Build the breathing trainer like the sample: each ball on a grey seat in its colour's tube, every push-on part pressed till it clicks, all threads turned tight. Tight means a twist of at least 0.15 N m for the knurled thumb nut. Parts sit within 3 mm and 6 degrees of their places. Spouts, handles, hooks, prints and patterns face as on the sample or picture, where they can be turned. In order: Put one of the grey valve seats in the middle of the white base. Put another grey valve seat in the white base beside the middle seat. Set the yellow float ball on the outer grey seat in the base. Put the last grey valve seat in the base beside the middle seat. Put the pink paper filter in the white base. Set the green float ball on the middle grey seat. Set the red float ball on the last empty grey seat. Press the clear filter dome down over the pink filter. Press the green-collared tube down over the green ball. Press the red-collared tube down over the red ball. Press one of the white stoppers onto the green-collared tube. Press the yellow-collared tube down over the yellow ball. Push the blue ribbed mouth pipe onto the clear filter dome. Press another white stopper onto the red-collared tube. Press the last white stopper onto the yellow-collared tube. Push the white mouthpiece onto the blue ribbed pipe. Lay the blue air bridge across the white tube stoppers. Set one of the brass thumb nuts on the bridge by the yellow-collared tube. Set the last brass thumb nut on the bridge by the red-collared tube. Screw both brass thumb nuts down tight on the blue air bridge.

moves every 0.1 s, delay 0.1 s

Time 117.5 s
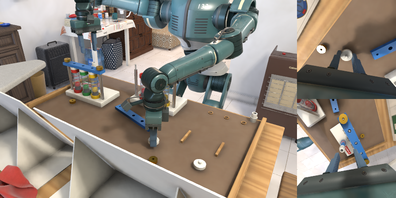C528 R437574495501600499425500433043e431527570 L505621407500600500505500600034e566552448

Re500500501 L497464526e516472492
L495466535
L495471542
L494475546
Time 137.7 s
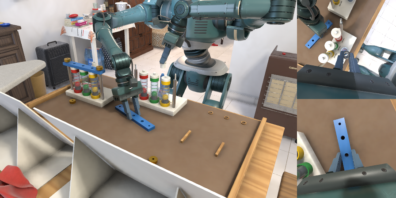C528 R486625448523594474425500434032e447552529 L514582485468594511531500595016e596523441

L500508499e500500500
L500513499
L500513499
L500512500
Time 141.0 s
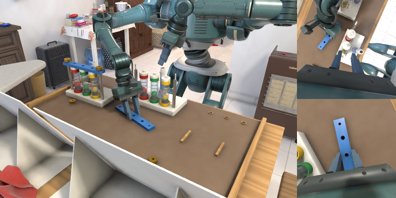C528 R486625448523594474425500434032e447552529 L512578467468594512534500594033e602525441

L495513456500481500500e503504499
L495514456500481500500e501503499
L495514456500481500500
L495514456499481500500
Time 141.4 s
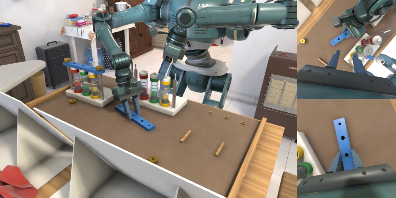C528 R486624448523594474425500434032e447552529 L510584447466594503506499600040e604527440

L495513456499482500500
R500493500 L495513457500482500500
R500480500500499500500 L495514456500481500500
R500467501500497500500 L495513456499481500500
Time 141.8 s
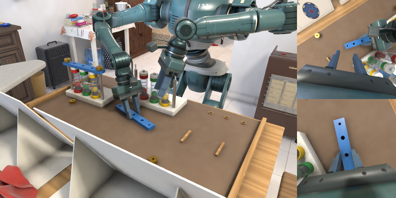C528 R486622448523594474425500434032e447552529 L508591428468594493478499597040e601530439

R502458503500495499500 L495513457499481500500
R505453506500494500500 L495513457500481501500
R509452510500494500500 L495514457500481501500
R514453514500494500500 L495515457499481500500
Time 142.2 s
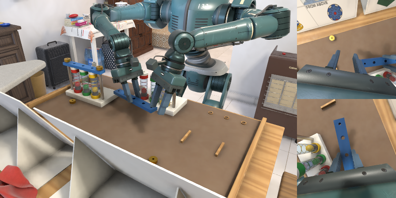C528 R488604450525594475430499428032e445544531 L506597409471594484451499587040e595534439

R518456519501494500500 L495518459499482500500
R521459523501494500500 L495524463499482500500
R523461525500493500500e498477509 L496532469499481500500
R524464526500494499500e499478509 L497535478499482500500
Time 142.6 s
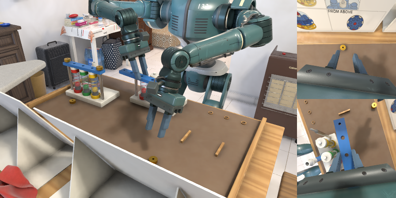C528 R496585459527594478437499422032e443534535 L504606392477594476429500570040e584540440

R524468525501494499500 L498533489500485500500
R521480522501495500500 L499525496500490500500
R516497517500496500500 L499512499
R509506510500497500500 L499502500499499500500
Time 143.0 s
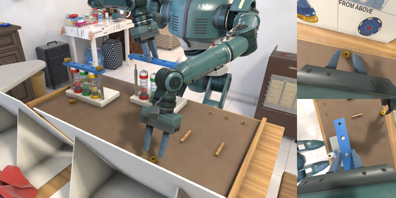C528 R505574469528594481444500417032e443526538 L504619387482594472416500555040e575548443

R503504504
R501501501 L500500500
hold
hold
R500507500 L500511501
